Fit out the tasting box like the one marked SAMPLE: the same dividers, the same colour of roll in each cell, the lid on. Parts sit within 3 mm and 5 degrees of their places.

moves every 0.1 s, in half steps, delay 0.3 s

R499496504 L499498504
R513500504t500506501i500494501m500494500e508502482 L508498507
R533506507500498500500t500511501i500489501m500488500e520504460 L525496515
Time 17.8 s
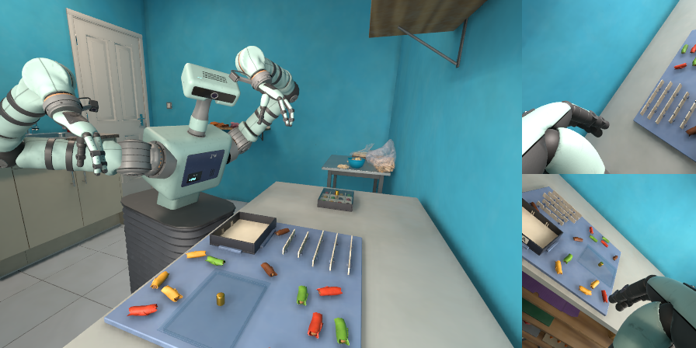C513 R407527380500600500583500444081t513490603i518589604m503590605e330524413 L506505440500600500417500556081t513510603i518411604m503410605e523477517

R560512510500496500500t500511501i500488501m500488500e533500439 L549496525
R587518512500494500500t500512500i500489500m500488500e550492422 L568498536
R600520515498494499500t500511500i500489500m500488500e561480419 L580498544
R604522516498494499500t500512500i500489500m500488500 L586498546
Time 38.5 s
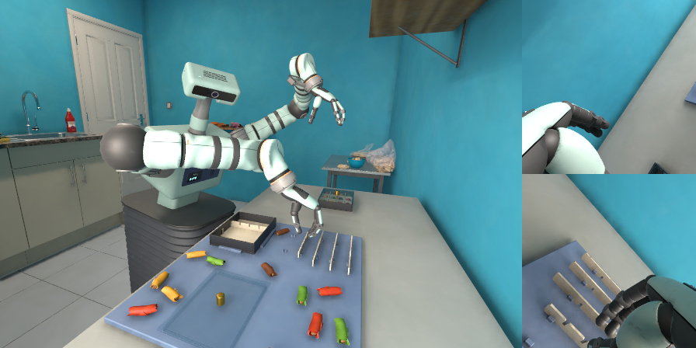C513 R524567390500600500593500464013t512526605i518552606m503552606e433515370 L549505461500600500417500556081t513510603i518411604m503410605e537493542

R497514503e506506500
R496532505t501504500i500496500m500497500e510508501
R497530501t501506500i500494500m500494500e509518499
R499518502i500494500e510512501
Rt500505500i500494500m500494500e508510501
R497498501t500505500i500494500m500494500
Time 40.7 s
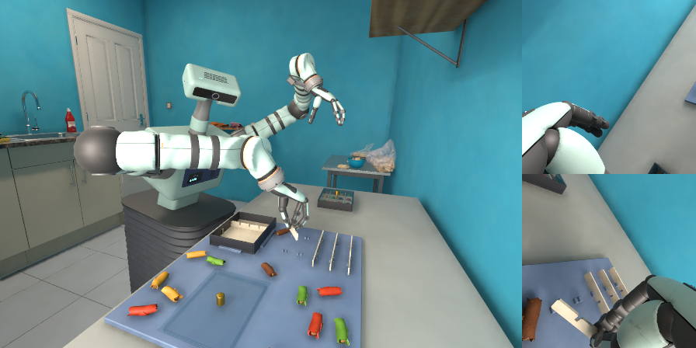C513 R515564392501600499599499511000t512532604i517543606m504545605e421516367 L549505461500600500417500556081t513510603i518411604m503410605e537493542

R465498509500464500500
R466498507500464500500
R466496507500462500500
R463498509500462500500
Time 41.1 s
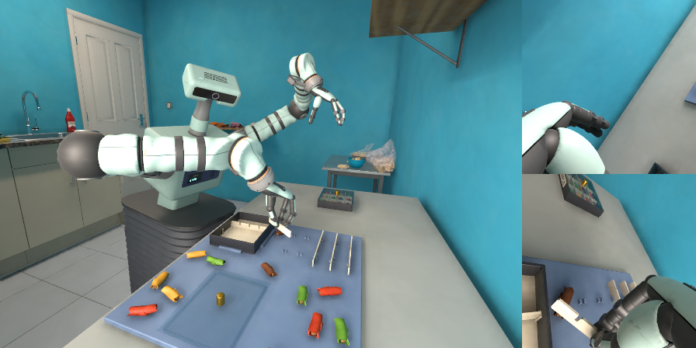C513 R508564394501600498593500537000t512532604i517543606m504545605e415518365 L549505461500600500417500556081t513510603i518411604m503410605e537493542

R465498509499464502500e490502499
R465498509499464502500t501506498i500500499m500498499
R465496509500464500500
R465496509500464500500
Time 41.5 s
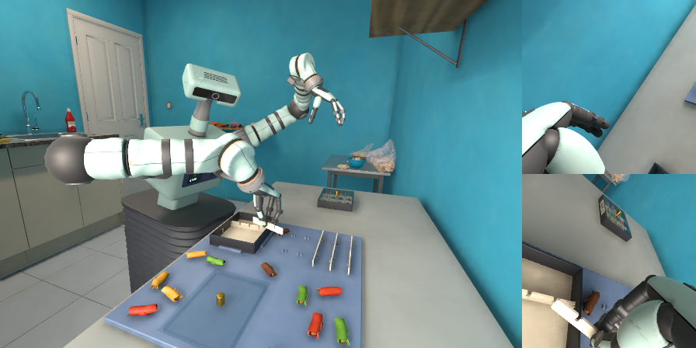C513 R500564395501600498579500562000t512532604i517543606m504545605e411520365 L549505461500600500417500556081t513510603i518411604m503410605e537493542

R466498507500464500500
R466500507500464500500
R468502508500466500500
R470502507499470502500
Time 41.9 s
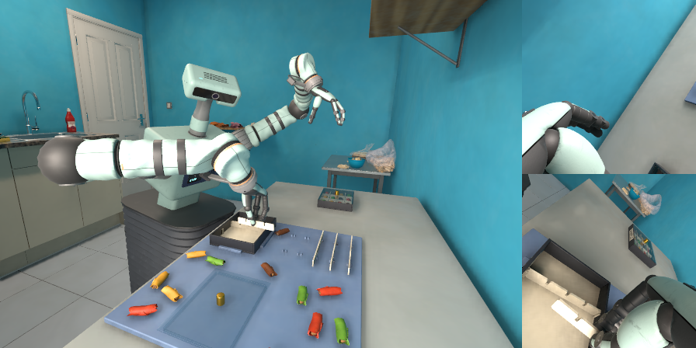C513 R493564397502600499559500581000t512532604i517543606m504545605e408521365 L549505461500600500417500556081t513510603i518411604m503410605e537493541

R477502507499476502500
R485500506500484500500
R492498504
hold
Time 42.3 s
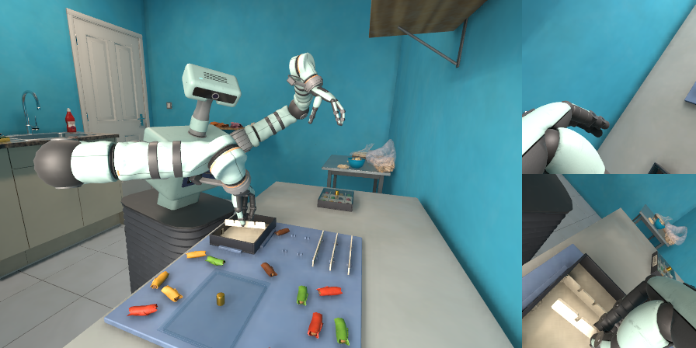C513 R487565398502600499539500592000t512532604i517543606m504545605e407522364 L549505461500600500417500556081t513510603i518411604m503410605e537493541

hold
hold
R499500502503508503500
R501504504509516505500
R499506504508512503500
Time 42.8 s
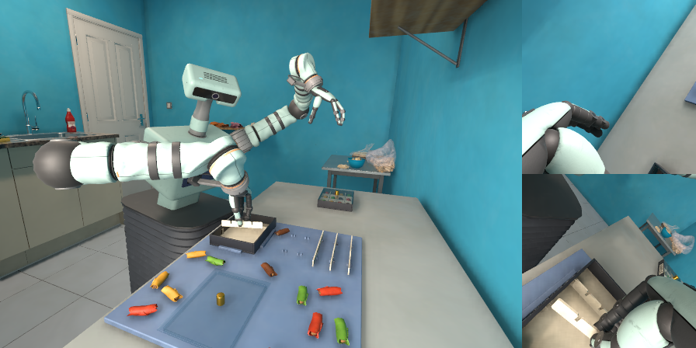C513 R486565398503600499536500593000t512532604i517543606m504545605e407522364 L549505461500600500417500556081t513510603i518411604m503410605e537493541

R497506501
R495504503
R494500504
R497502503501500503500
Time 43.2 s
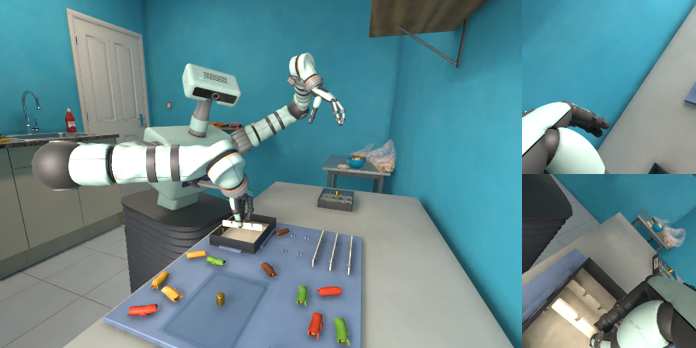C513 R486566399500600504543497590000t512532604i517543606m504545605e406523364 L549505461500600500417500556081t513510603i518411604m503410605e537493541

R499504502502502507500
R502504501502502507500
R501502503503500505500
R499502502
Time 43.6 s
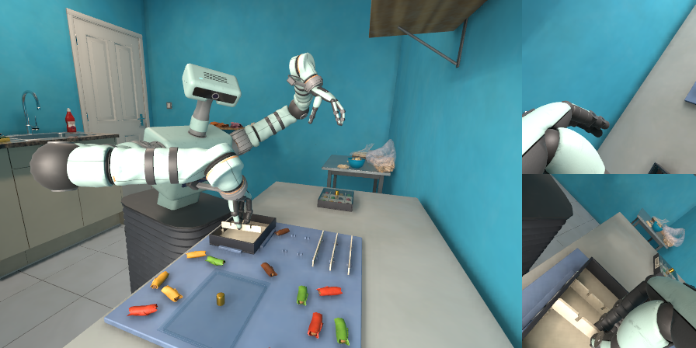C513 R485568399499600504544497590000t512532604i517543606m504545605e406523364 L549505461500600500417500556081t513510603i518411604m503410605e537493541

R499500502
R499500502
hold
R498498499
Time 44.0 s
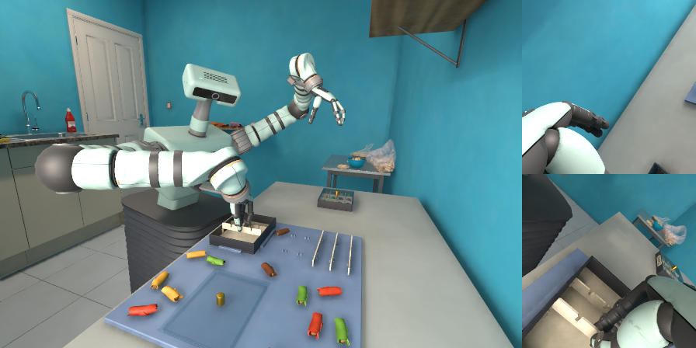C513 R485569399496600506544497590000t512532604i517543606m504545605e407524364 L549505461500600500417500556081t513510603i518411604m503410605e537493541

R499498497
hold
R497498501
R499500504
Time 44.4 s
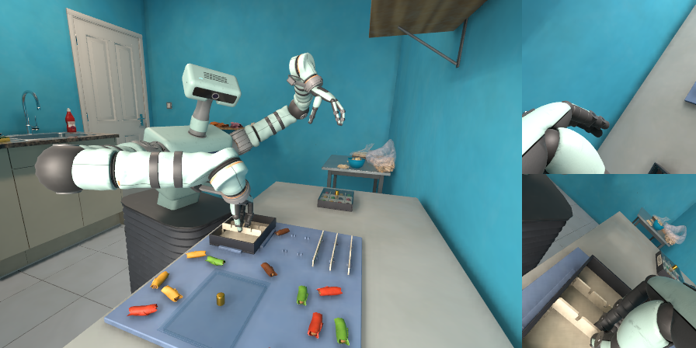C513 R485569399496600506544497590000t512532604i517543606m504545605e407524364 L549505461500600500417500556081t513510603i518411604m503410605e537493541

R500500506
hold
hold
R498498499
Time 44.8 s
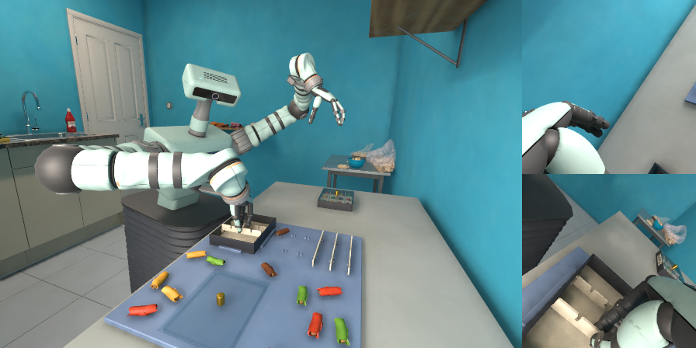C513 R486570399496600506544497590000t512532604i517543606m504545605e408524364 L549505461500600500417500556081t513510603i518411604m503410605e537493541

hold
R498500499
R497502501
hold
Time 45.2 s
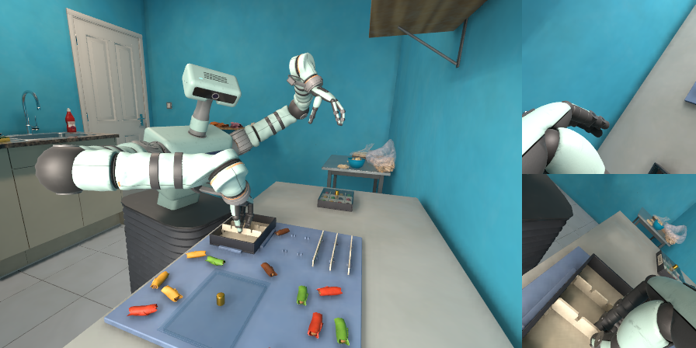C513 R486570399496600506544497590000t512532604i517543606m504545605e407524364 L549505461500600500417500556081t513510603i518411604m503410605e537493541

hold
hold
R499504502
R499510502t501504499i500499499
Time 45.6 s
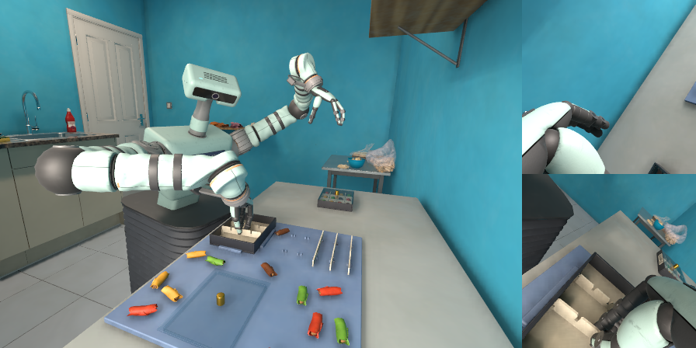C513 R485570399496600506544497590000t512533604i517543606m504545605e407525364 L549505461500600500417500556081t513510603i518411604m503410605e537493541

R499508502t500501500i500499500m500499500
R499502502t500499500i500501500m500501500
Rt500499500i500502501m500502500
Rt500498500i500503501m500503500
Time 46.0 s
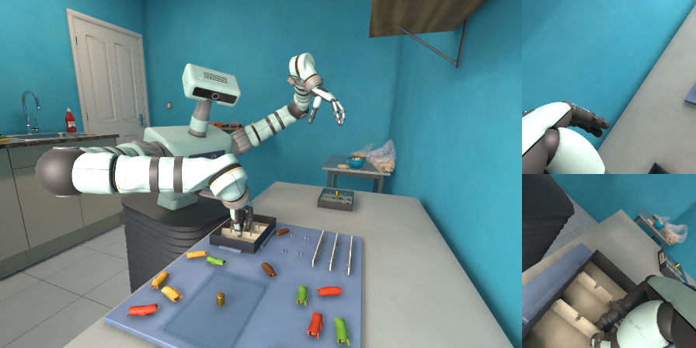C513 R485572399496600506544497590000t512532605i517543606m504545605e407525364 L549505461500600500417500556081t513510603i518411604m503410605e537493541

Rt500498500i500504501m500503500
R499494502t500495500i499507500m500505500
R499476502t501497500i500510500
R499458502500502500500t501500500i500504499m500501501e503478503
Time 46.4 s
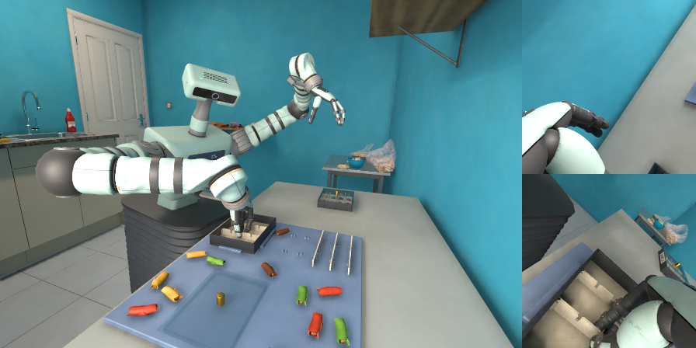C513 R485573399496600506544497590004t512530605i517546606m504547605e407525364 L549505461500600500417500556081t513510603i518411604m503410605e537493541

R511458499500514500500t501499500i501506500m500502501e503478503
R525468496498530499500i501501499
R534482493498536499500t500499500
R539490490498538499500
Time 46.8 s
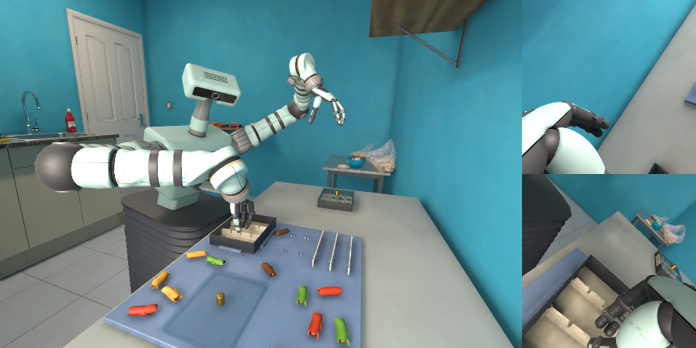C513 R487566398496600506548497588011t513528605i517551606m504551605e407522364 L549504461500600500417500556081t513510603i518411604m503410605e537493542

R541494491498538499500
R541496491497538497500
R543496491497538497500
R543496491498538499500
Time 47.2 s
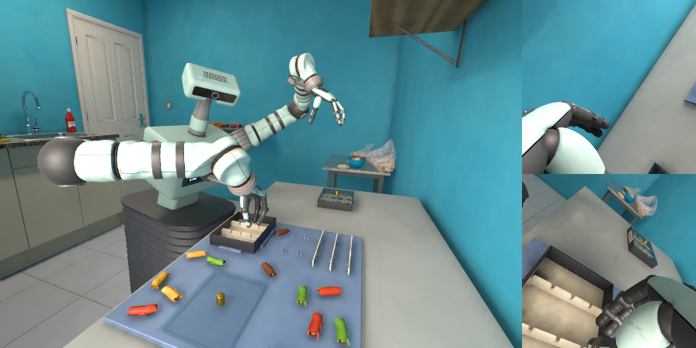C513 R495564396497600506571498571013t513527605i518552606m504552606e409520365 L549505461500600500417500556081t513510603i518411604m503410605e537493542

R541496491498538499500
R541496493496538499500
R542498493496538499500
R543498491498538499500
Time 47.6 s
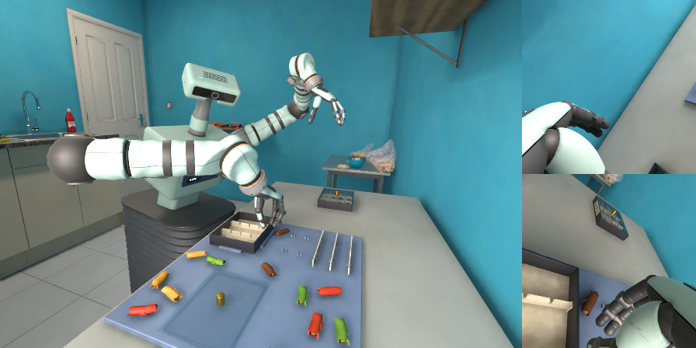C513 R505564394499600505588499547013t513527605i518552606m504552606e414519365 L549505461500600500417500556081t513510603i518411604m503410605e537493542

R541496491498538499500
R541496491496538499500
R541498491496538499500e544486513
R541498491498538499500
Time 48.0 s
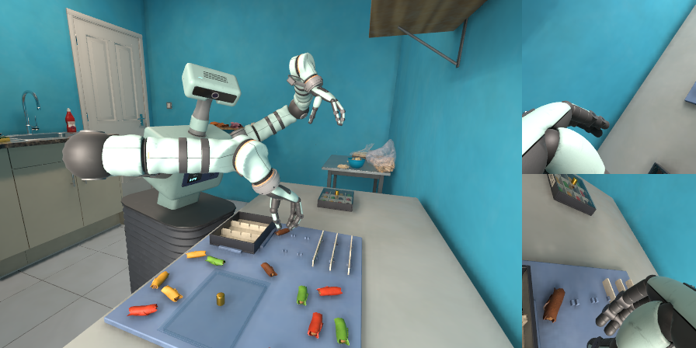C513 R515564391500600503598499520013t513527605i518552606m504552606e421517366 L549505461500600500417500556081t513510603i518411604m503410605e537493542

R543498491497538501500
R541500491496538501500
R539504492496536499500
R534506493498534499500
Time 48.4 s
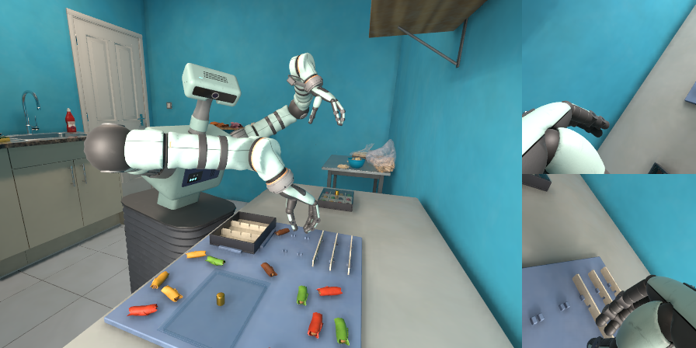C513 R524564389500600502600500492013t513527605i518552606m504552606e430514369 L549505461500600500417500556081t513510603i518411604m503410605e537493542

R523508495497526501500
R513506498498516499500
R504502499498508499500
R500500500
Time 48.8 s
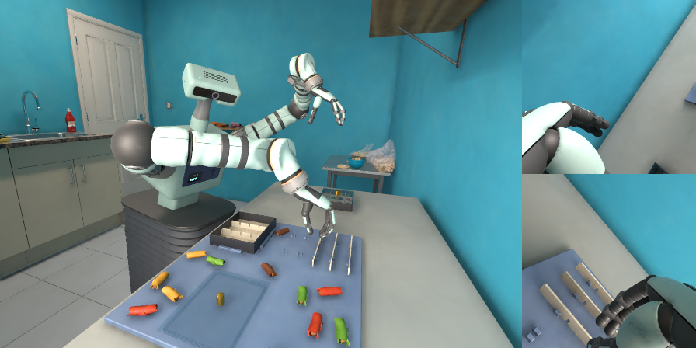C513 R532566387500600500595500468013t513527605i518552606m504552606e438513373 L549505461500600500417500556081t513510603i518411604m503410605e537493542

hold
hold
R497514501
R495528503502500501500
R497520503e504538493
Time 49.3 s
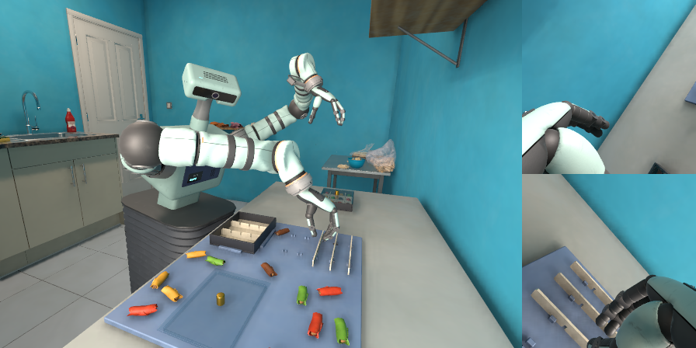C513 R533567387500600500593500464013t513527605i518552606m504552606e440514374 L549505461500600500417500556081t513510603i518411604m503410605e537493542

Re503556491
Re503566491
Re504568495
Re507572498
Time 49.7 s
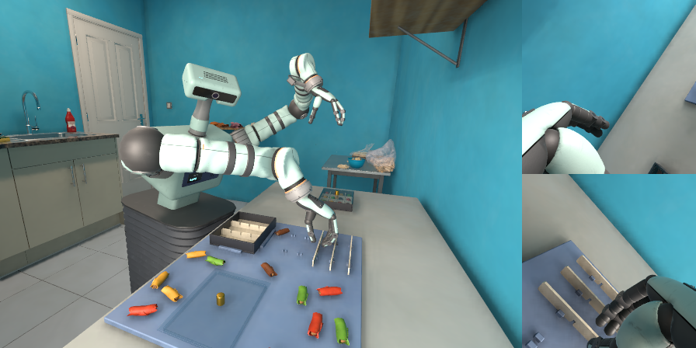C513 R533571387500600500593501464013t513527605i518552606m504552606e440521372 L549505461500600500417500556081t513510603i518411604m503410605e537493542

Re509572503
R497502501t500504500i500495500m500496500e510568508
R498508499t500506500i500494500m500494500e506546506
R497512501i500493500
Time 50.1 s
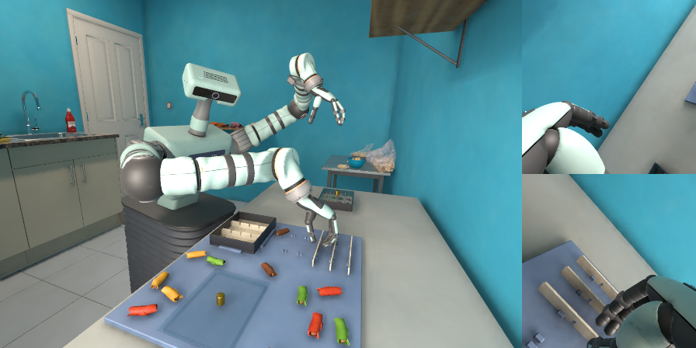C513 R533571387500600501593501464013t513527605i518552606m504552606e440536371 L549505461500600500417500556081t513510603i518411604m503410605e537493542

R497508503t500505500i500493500m500494500
Rt500505500m500494500
Rt500502499m500499499
Rt500505498i499495498m500499498
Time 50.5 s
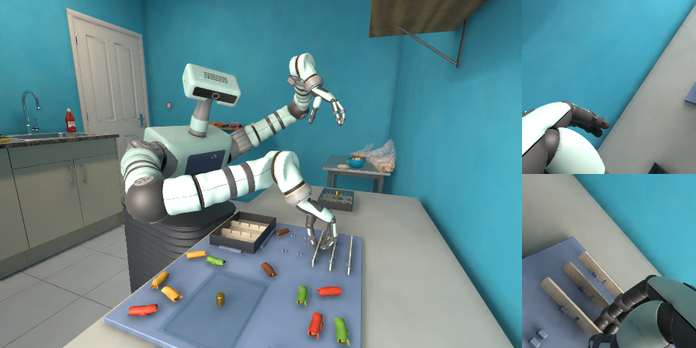C513 R533574387500600500593501464002t513532605i518546606m504547606e441541372 L549505461500600500417500556081t513510603i518411604m503410605e537493542

hold
R497492501
R497476501
R490460505
